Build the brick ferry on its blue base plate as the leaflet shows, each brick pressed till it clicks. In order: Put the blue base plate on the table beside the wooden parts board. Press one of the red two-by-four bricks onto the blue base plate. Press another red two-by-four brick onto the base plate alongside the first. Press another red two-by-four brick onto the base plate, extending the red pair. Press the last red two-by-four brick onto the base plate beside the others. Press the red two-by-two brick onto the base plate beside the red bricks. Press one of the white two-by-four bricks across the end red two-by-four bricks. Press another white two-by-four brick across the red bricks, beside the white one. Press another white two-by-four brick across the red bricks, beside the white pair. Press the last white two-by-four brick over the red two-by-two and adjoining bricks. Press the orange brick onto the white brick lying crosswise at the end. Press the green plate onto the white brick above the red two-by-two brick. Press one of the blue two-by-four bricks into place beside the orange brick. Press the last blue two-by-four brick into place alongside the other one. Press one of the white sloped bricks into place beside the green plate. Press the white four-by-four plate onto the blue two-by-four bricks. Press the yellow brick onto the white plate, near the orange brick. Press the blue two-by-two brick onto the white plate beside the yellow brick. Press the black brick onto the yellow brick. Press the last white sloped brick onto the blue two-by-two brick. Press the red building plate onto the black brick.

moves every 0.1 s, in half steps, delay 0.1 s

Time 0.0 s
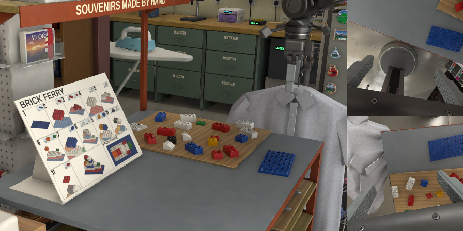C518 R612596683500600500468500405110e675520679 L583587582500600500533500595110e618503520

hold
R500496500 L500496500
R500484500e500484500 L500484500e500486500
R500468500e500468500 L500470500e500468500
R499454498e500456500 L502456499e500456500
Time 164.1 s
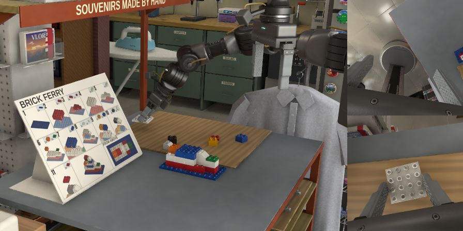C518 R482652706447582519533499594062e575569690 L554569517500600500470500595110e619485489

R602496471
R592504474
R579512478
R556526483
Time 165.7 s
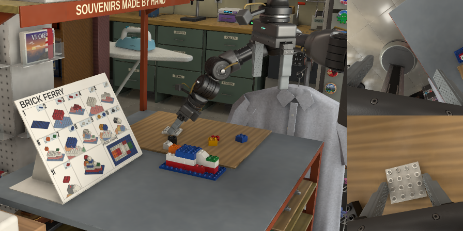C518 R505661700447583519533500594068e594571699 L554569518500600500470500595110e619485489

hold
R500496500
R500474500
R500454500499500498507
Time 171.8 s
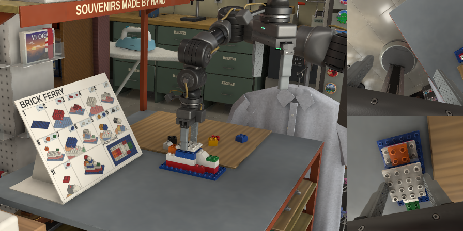C518 R517648621500600500544500590062e551556666 L554569518500600500470500595110e619485489

R502518499
R502524499500500500500
R500530500
R500532500
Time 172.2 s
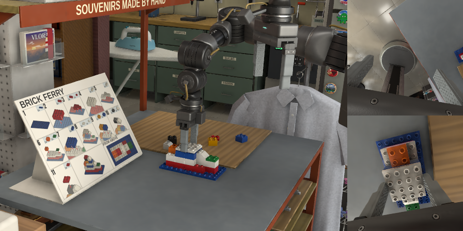C518 R517648621499600500544500590062e551557666 L555569517500600500470500595110e619485489

hold
hold
R501534502
R501538502
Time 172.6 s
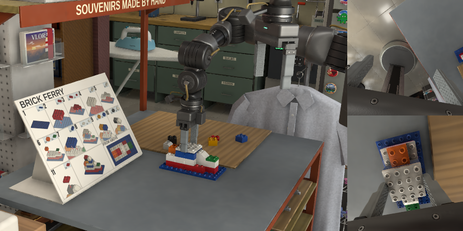C518 R517649621499600500544500590062e550557666 L555569517500600500470500595110e619485489

hold
hold
R500536500
hold
hold
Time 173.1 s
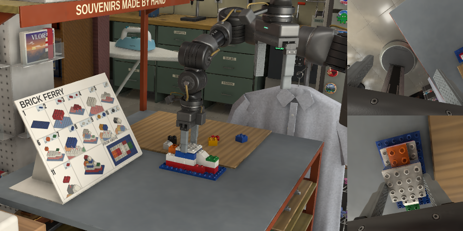C518 R517649621499600500544500590062e550558665 L555569517500600500470500595110e619485489

R500536500
R500538500
R500540500
hold
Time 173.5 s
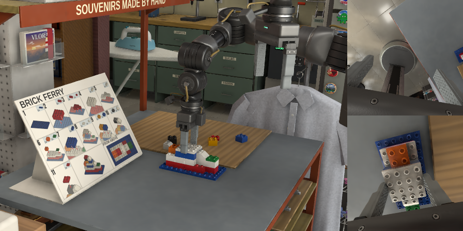C518 R517649621499600501544500590062e550558665 L556569517500600500470500595110e619485489

hold
R500542500
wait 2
R500522500
R500504500499500496512
R500500500
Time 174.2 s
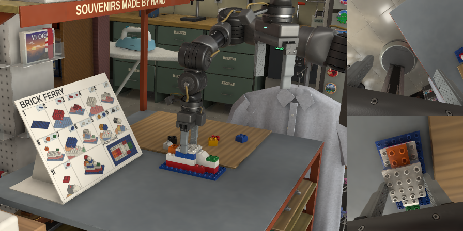C518 R517649621499600501544500590062e550558665 L555569517500600500470500595110e619486489

hold
hold
R504492499
R502480499
